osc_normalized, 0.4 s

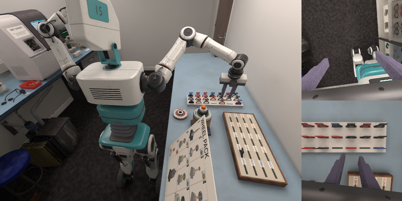R 220 -653 116, 19 0 -98, -11 -99 -2, 36. L 335 164 433, 0 0 -100, 0 -100 0, 128. Base. Camera -566 -377 700, 75 22 -62, 20 -97 -11

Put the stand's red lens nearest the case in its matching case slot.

[0.147, 0.014, -0.155, -0.029, 0.005, 0.207, 0.44, 0.000, 0.000, 0.000, 0.000, 0.000, 0.000, -1.00, 0.000, 0.000, 0.000]
